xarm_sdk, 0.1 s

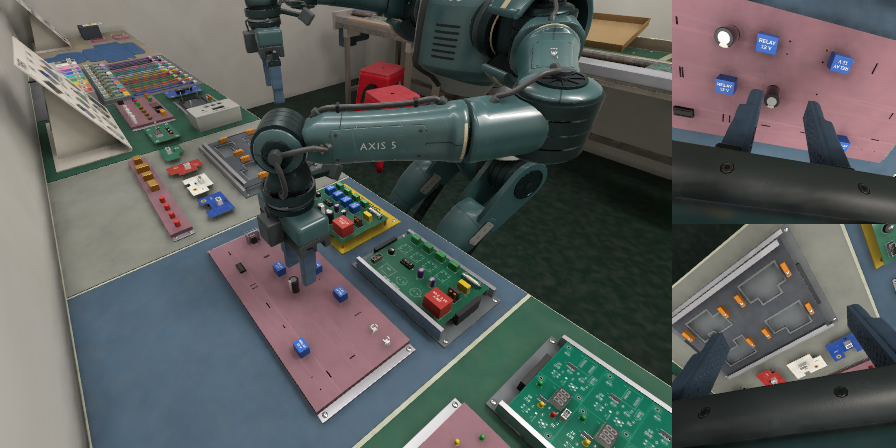R 485 -22 205, 0 0 -100, 0 100 0, 110. L 532 390 66, 0 0 -100, -34 94 0, 39. Base. Camera 572 768 454, -20 -75 -63, -96 29 -4
right.set_servo_cartesian([484.9, -21.7, 204.8, 180.0, 0.0, 180.0])
right.set_gripper_position(850)
left.set_servo_cartesian([531.6, 389.8, 65.5, 179.9, 0.2, -160.3])
left.set_gripper_position(302)
base.move(0.0, 0.0, 0.0)

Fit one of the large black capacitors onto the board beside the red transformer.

right.set_servo_cartesian([484.6, -21.9, 205.0, 180.0, 0.0, 180.0])
left.set_servo_cartesian([543.3, 383.0, 55.9, 180.0, 0.5, -160.3])
